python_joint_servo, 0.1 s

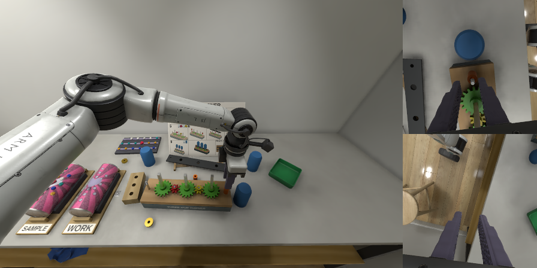R joints 136 84 -98 129 -61 115 -55, 270 -350 329, 0 0 -100, 96 28 0, 30. L joints 100 3 -108 81 -77 75 -7, 453 -34 130, 1 1 -100, -99 -14 -1, 31. Torso joints 391. Base. Head 10 38. Camera 155 14 573, 78 13 -61, 17 -99 0
right.servo_j([2.369, 1.463, -1.713, 2.247, -1.063, 2.012, -0.961])
right.gripper.move(0.030)
left.servo_j([1.751, 0.053, -1.891, 1.422, -1.351, 1.305, -0.117])
left.gripper.move(0.031)
torso.move(0.391)
base.move(0.000, 0.000, 0.000)
head.move(0.167, 0.662)

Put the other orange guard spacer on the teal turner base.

right.servo_j([2.369, 1.462, -1.712, 2.246, -1.062, 2.013, -0.960])
left.servo_j([1.774, 0.080, -1.879, 1.332, -1.301, 1.352, -0.109])
left.gripper.move(0.034)
head.move(0.164, 0.662)
